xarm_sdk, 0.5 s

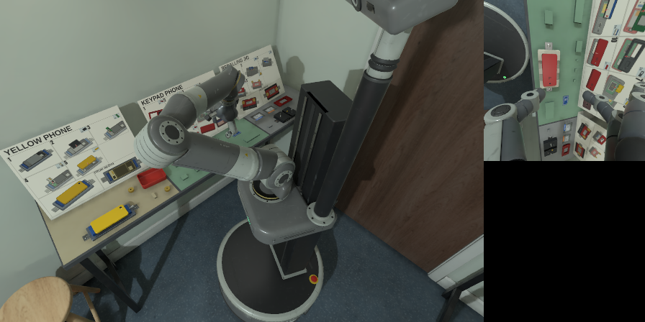R 156 -352 170, 9 -32 -94, 43 -84 33, 70, tips 0 -47 176, 30 122 159, 0 45 178, -30 125 157. Base. Camera 320 521 859, -20 -67 -72, -96 28 0
arm.set_servo_cartesian([156.5, -351.9, 169.6, 160.7, 3.7, 25.9])
arm.set_gripper_position(388)
arm.move_thumb(0.0, -47.4, 175.5)
arm.move_index(30.3, 122.5, 159.0)
arm.move_middle(0.0, 45.5, 177.9)
arm.move_ring(-30.3, 124.6, 157.2)
base.move(0.0, 0.0, 0.0)

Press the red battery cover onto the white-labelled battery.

arm.set_servo_cartesian([156.5, -351.7, 183.3, 160.2, 3.8, 25.9])
arm.set_gripper_position(392)
arm.move_thumb(0.0, -47.9, 175.6)
arm.move_index(30.3, 125.1, 156.5)
arm.move_middle(0.0, 45.9, 177.9)
arm.move_ring(-30.3, 124.2, 157.2)
